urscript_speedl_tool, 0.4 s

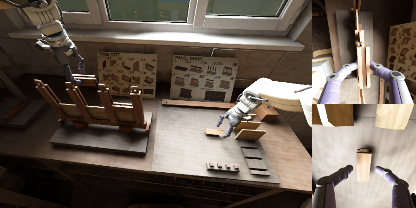R 345 608 392, -21 98 1, -9 -1 -100, 50, tips 0 -33 146, 0 33 147. L -297 299 434, -4 98 17, 9 -17 98, 19, tips 0 17 145, 0 -19 146. Base. Head 0 46. Camera 668, 0 72 69, 100 0 0

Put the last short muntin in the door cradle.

speedl(in_tool([0.013, -0.001, 0.066, 0.00, 0.00, 0.00]), a=5) # right
rq_move(154) # right
set_thumb([0.000, 0.000, 0.000]) # right
set_index([0.000, 0.000, 0.000]) # right
speedl(in_tool([-0.005, -0.014, 0.075, 0.02, 0.00, 0.00]), a=5) # left
rq_move(245) # left
set_thumb([0.000, 0.000, 0.000]) # left
set_index([0.000, 0.000, 0.000]) # left
set_base([0.000, 0.000, 0.000])
set_head([0.00, 0.00])
